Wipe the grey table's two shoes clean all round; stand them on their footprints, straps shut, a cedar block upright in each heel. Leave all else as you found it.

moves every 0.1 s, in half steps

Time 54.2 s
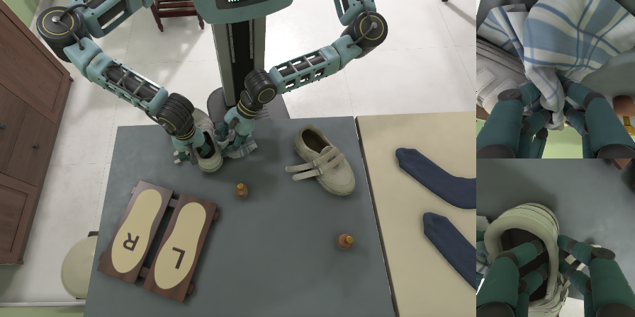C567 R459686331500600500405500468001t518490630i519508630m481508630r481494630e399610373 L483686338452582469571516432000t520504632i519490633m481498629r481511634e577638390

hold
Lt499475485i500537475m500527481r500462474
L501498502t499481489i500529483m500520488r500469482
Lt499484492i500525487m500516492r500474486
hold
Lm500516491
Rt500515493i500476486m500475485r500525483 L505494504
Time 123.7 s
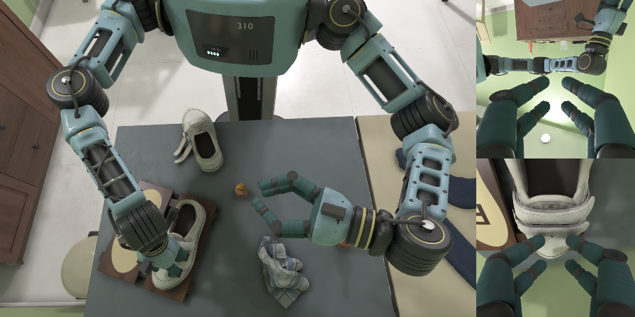C567 R449671252492596475595500469024t519480631i519520631m481520631r481480631e415611332 L507611275408518536464500407014t518515631i519485631m481485631r481515632e591628319

hold
Rt500500501
hold
hold
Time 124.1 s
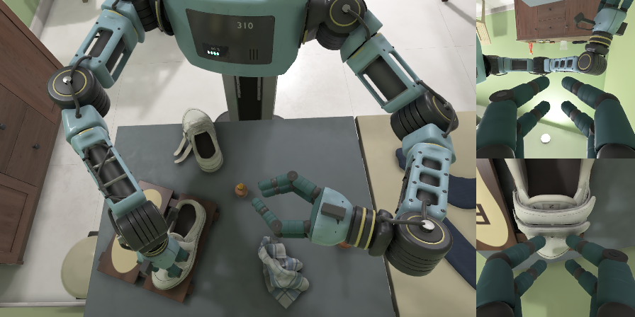C567 R449672252492596475595500469024t518481631i519520631m481520631r481480631e415611332 L507611275408518536464500407014t518515631i519485631m481485631r481515632e591628319

R500484503t501492501i500507501m500506500r500493500
R500458507499506498500t501486501i500512501m500510500r500490500
R509430530499524491500t501485500i500511500
R519422560499548486500t500495500i500505500e464456519
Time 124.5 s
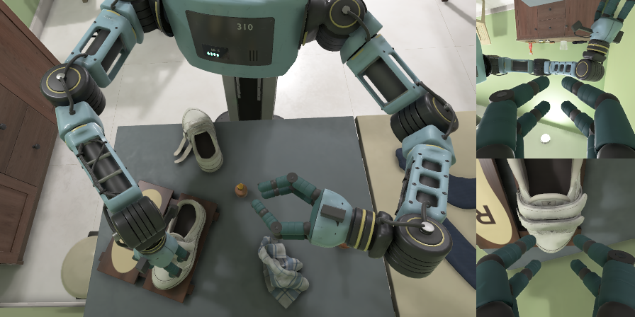C567 R450667253492597475594499466045t519469632i519529631m481528631r481472631e414609333 L507612274408518536464500407014t518515631i519485631m481485631r481515632e591628319

R528442591500570480500t500501500
R531470608504586478500t500503500
R534492616505594476500
R536500617505598476500
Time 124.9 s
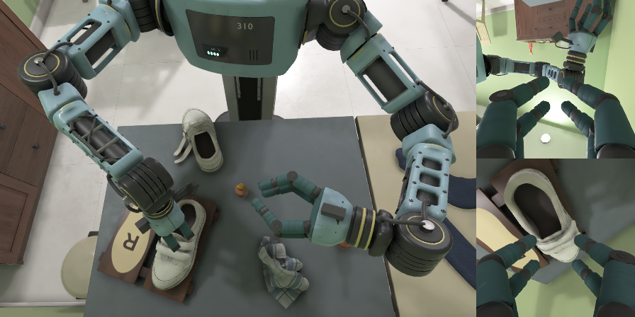C567 R455659269493598479569489428045t519469631i519530631m481530631r481470631e405604337 L507611275408518536464500407014t518515631i519485631m481485631r481515632e591628319

R537502619506598478500e467500519
R538502621506598478500e471496518
R538500621508598480500e479494515
R537502619509598481500
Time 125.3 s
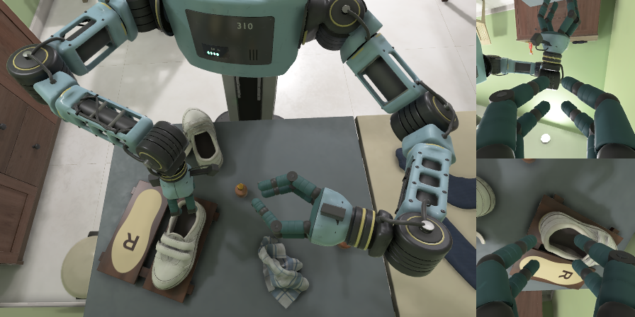C567 R462660292496599485510486402045t519470631i519530631m481530631r481470631e399604340 L507611275408518536464500407014t518515631i519485631m481485631r481515632e591628319

R537502619508600484500
R537502619508600484500
R537500619509600486500
R537500619511600487500
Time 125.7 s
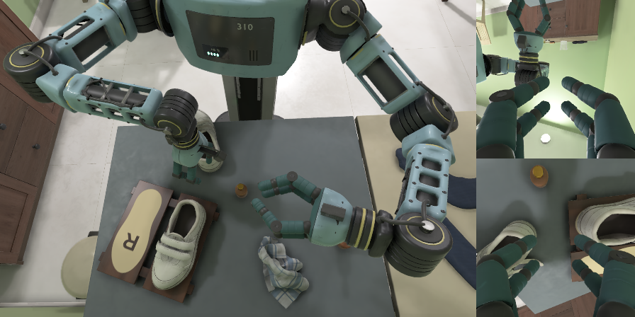C567 R468660311498600491453491412045t519470631i519530631m481530631r481470631e397604342 L507611275408518536464500407014t518515631i519485631m481485631r481515632e591628319

R537502619510600490500e503494498
R538506618511598492500e510494493
R536526612510592493500e510502490
R531548598510582493500e513518488
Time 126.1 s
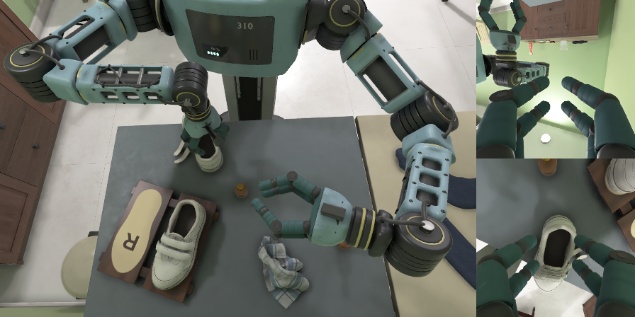C567 R474662331499600497413498450045t519470631i519530631m481530631r481470631e398603341 L507611275408518536464500407014t518515631i519485631m481485631r481515632e591628319

R520568569508556497500
R510572537
R502552513
hold
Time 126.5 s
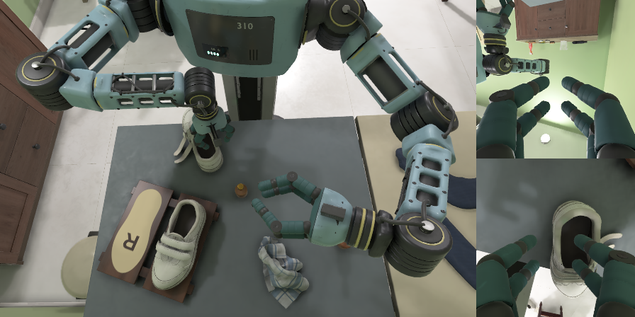C567 R476673337500600500406500467045t519470631i519530631m481530631r481470631e400608339 L507612275408518536464500407014t518515631i519485631m481485631r481515632e591628319

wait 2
R500500503
hold
R498510501t500506500i500494500m500495500r500505500
R501526502
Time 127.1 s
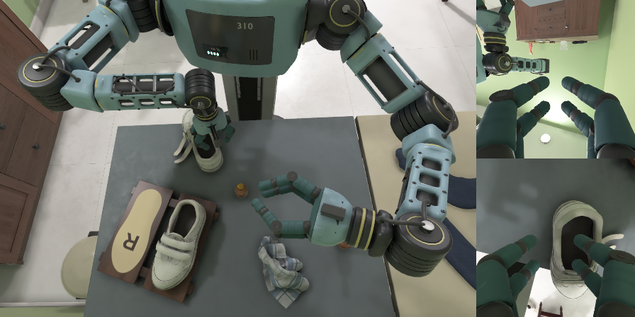C567 R476674337500600500406500467042t519471631i519529631m481529631r481471631e400609339 L507611275408518536464500407014t518515631i519485631m481485631r481515632e591628319

R501538502t500506500i500494500m500495500r500505500
R501544502t500506500i500494500m500495500r500505500
R498544501t500506500i500494500m500495500r500505500
R498542501t500506500i500494500m500495500r500505500
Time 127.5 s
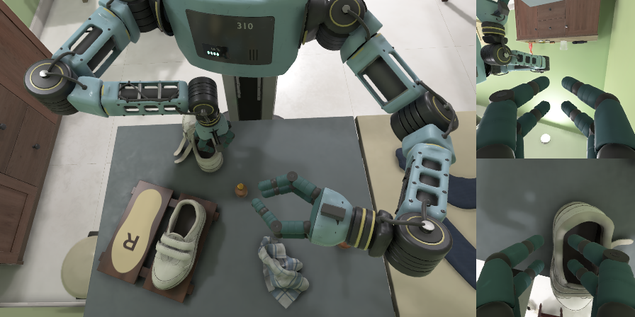C567 R476680337500600500406500467029t519478631i519523631m481524631r481476631e401613339 L507611275408518536464500407014t518515631i519485631m481485631r481515632e591628319

R498534504t500506500i500494500m500495500r500505500
R498520504t500506500i500494500m500495500r500505500
Rt500506500i500494500m500495500r500505500
Rt500506500i500494500m500495500r500505500
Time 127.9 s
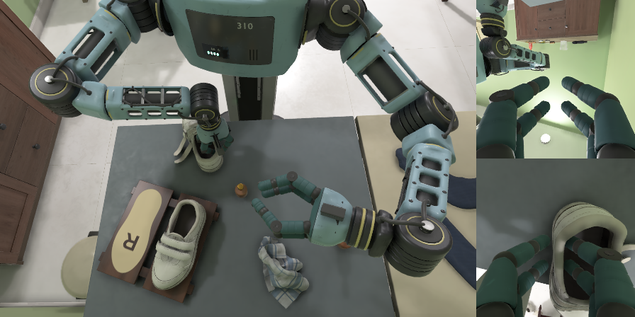C567 R476685337500600500406500467014t519486631i519516631m481518631r481482631e401615339 L507611275408518536464500407014t518515631i519485631m481485631r481515632e591628319

Rt500506500i500494500m500495500r500505500
Rt500506500i500494500m500495500r500505500
Rt500501500i500499500m500495500r500505500
Rm500495500r500505500
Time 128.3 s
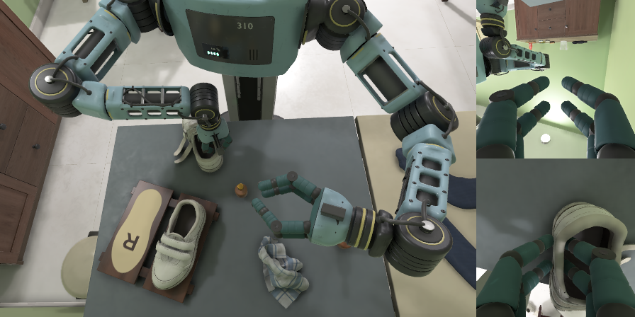C567 R476685337500600500406500467004t519491632i519511632m481512631r481488631e401615339 L507611275408518536464500407014t518515631i519485631m481485631r481515632e591628319

Ri500499499m500495500r500505500
Rt500501499m500495500r500501500
Rt500507497i500490496m500493497r500508497
Rt500517491i500475487m500479487r500523487
Rt500525485i500464476m500467476r500535475
Rt500526484i500462472m500465473r500537472
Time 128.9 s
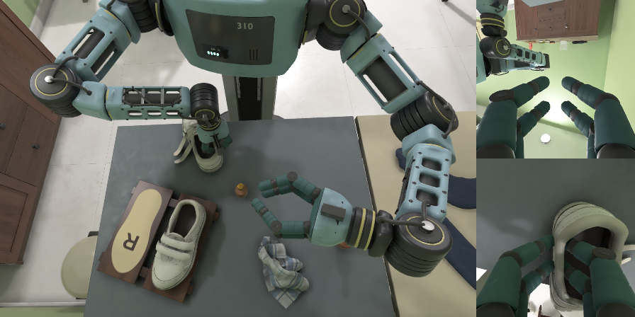C567 R476685337500600500406500467000t519493630i519510631m481507631r481492630e401615339 L507611275408518536464500407014t518515631i519485631m481485631r481515632e591628319

Rt500525485i500462472r500536473
Rt500524485
Rm500465473
hold
R500498500
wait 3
R500472503 L491518504499496498500
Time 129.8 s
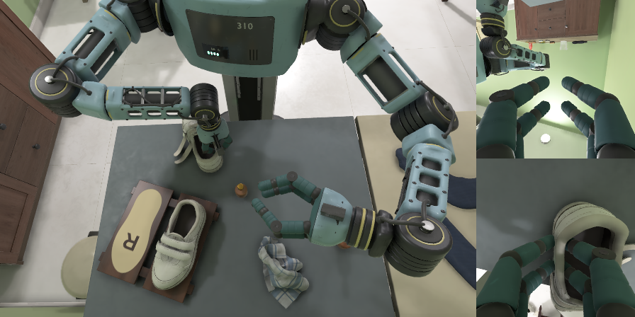C567 R476685337500600500406500467000t519494630i519510631m481507631r481493630e401615339 L507611275408518536464500407014t518515631i519485631m481485631r481515632e591628319

R500442503e496468501 L479540505500490497500
R498398501e494444505 L463570507500482497500
R498368501500498500500 L451590508500476497500
R499348496500490500500 L443610509499472498500
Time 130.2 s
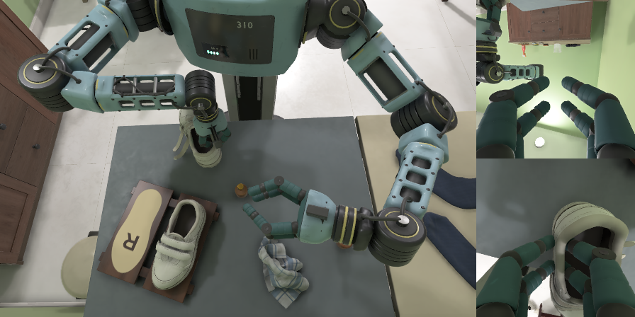C567 R476671337501600499406500467000t519494630i519510631m481507631r481493630e400608339 L502621275406519528472501404014t518515631i519485631m481485631r481515632e593631322

R499346491501476502500 L438618510499470498500
R499376481501450502500 L438618510498470501500
R494412472501424502500 L441614511498470501500
R490444465501408502500 L451596508500474503500
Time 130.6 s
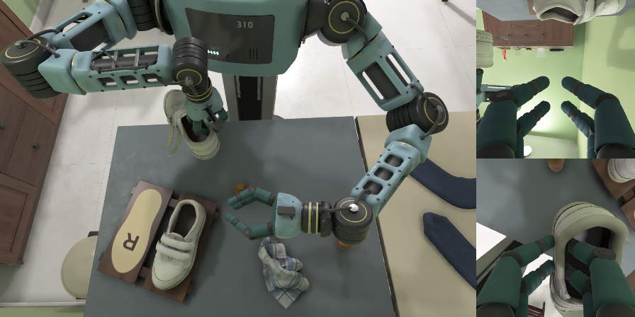C567 R476650334501600499416500445000t519494630i519510631m481507631r481493630e399599341 L492641276402519512488500401014t518515631i519485631m481485631r481515632e595639327

R481460464501402502500 L461574508500480503500
R473466466500400500500 L476544505
R465468466500398500500t500523486m500465472 L488520504500494500500
R456468463498398501500
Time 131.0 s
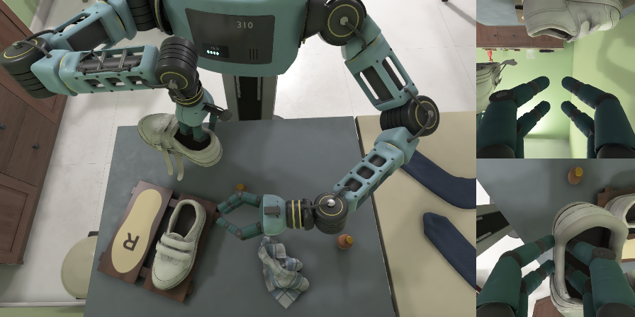C567 R472643327502600500461501408000t519494630i519510631m481507631r481493630e397601342 L487651276402517503497500400014t518515631i519485631m481485631r481515632e594643329

R449468460498400501500
R441468456498400501500e474504522
R434468454498400501500e471488528
R429466446498398501500e474482529
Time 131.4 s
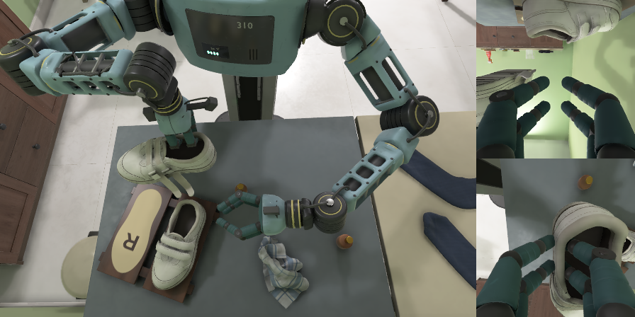C567 R463638319502600501519501402000t519494630i519510631m481507631r481493630e393602346 L487651276402518503497500400014t518515631i519485631m481485631r481515632e594643329

R422466440498398501500e477474529
R419466433498398501500e482480523
R416466425498400501500e488476518
R416468418497400502500e497478510
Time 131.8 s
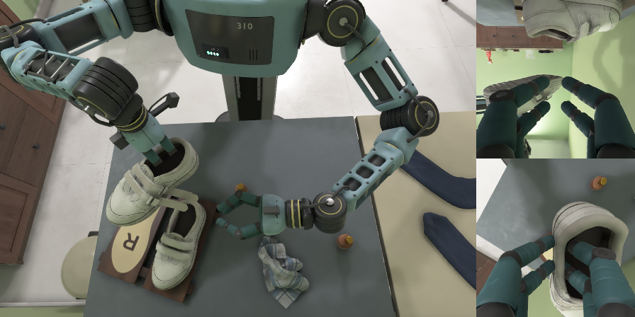C567 R450633308502600502571500429000t519494630i519510631m481507631r481493630e389598350 L486651276402518503497500400014t518515631i519485631m481485631r481515632e594643329

R418468414497404502500e506480501
R431474422496418501500e513486491
R446478435496436501500e514480492
R466486460497462502500e513482493
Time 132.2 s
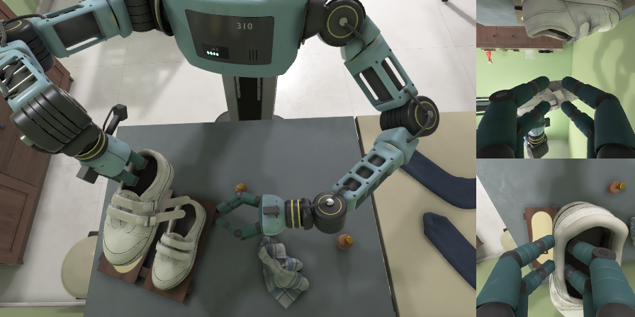C567 R438629295501600502595499468000t519494630i519510631m481507631r481493630e390595350 L486651276402518503497500400014t518515631i519485631m481485631r481515632e594643329

R484492482497482502500e508488497
Re505496496
Rt499522487i500462471m500464471
hold
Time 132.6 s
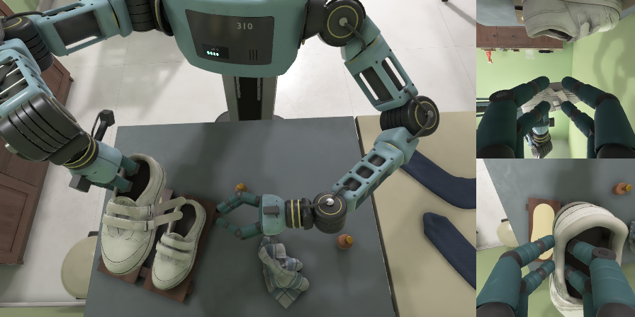C567 R435628291500600502598500479000t519494630i519510631m481507631r481493630e391594350 L486651276402518503497500400014t518515631i519485631m481485631r481515632e594643329

R502498503497500500500
hold
R500496503
R500496503
hold
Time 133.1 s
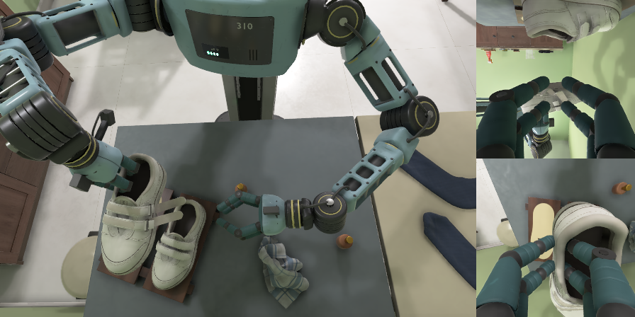C567 R435628291500600501598500479000t518494630i519510631m481507631r481493630e391594350 L486651276402518503497500400014t518515631i519485631m481485631r481515632e594643329

L501498502
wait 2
L479510505
L453522510
L421532513
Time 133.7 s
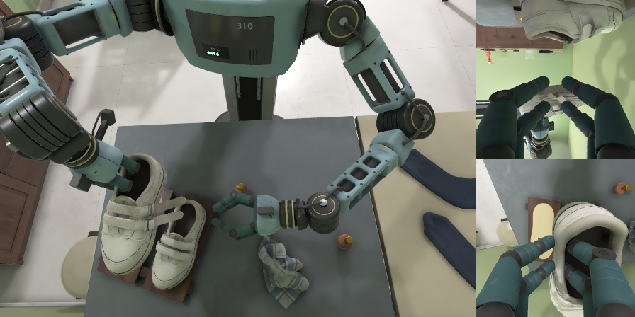C567 R436628291500600501598500479000t518494630i519510631m481507631r481493630e391594350 L482653276402518503497500400014t518515631i519485631m481485631r481515632e593644328

L401532517498498501500
L391522520
R500498503 L392506521
L408488520
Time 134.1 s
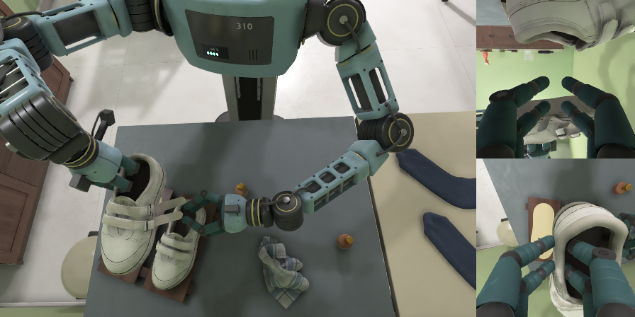C567 R435628291500600501598500479000t518494630i519510631m481507631r481493630e391594350 L464657279401517502498500400014t518515631i519485631m481485631r481515632e582648323

L433478514
L475468506
L514460495
L539454489
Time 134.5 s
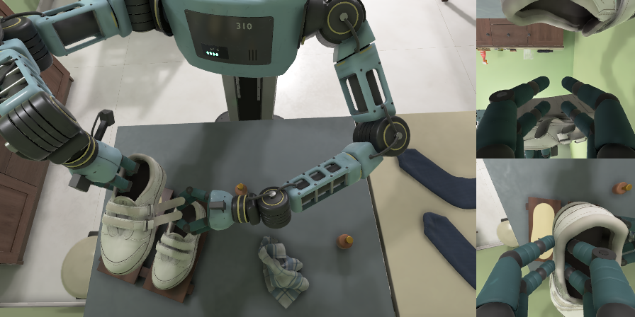C567 R435628291500600501598500479000t518494630i519510631m481507631r481493630e391594350 L460652279401517502498500400014t518515631i519485631m481485631r481515632e578646320

L545448484
L542440482
Rt500522488m500464470 L534432478
L524426478
